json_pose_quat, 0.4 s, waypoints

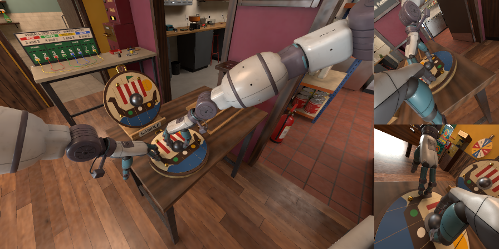R 656 -169 866, 1 0 -100, 55 84 0, 47, tips 21 25 153, 30 91 155, 5 95 155. L 604 9 860, 3 -4 -100, -27 96 -4, 119, tips 21 14 152, 30 -130 154, 6 -130 154. Base. Head -23 41. Camera 218 -33 1383, 70 -29 -65, -39 -92 0
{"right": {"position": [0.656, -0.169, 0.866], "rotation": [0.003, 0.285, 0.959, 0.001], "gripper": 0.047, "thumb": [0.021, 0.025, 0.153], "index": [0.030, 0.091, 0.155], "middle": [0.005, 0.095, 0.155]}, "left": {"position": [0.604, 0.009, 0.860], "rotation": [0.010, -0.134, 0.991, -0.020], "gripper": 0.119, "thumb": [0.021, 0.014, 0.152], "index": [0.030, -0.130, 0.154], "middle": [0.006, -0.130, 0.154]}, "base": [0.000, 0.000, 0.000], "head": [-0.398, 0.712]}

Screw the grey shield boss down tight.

{"right": {"position": [0.657, -0.167, 0.863], "rotation": [0.001, 0.385, 0.923, 0.002], "gripper": 0.032, "thumb": [0.022, 0.040, 0.150], "index": [0.029, 0.080, 0.152], "middle": [0.006, 0.090, 0.153]}, "left": {"position": [0.603, 0.011, 0.852], "rotation": [0.003, -0.135, 0.991, -0.002], "middle": [0.006, -0.125, 0.156]}}
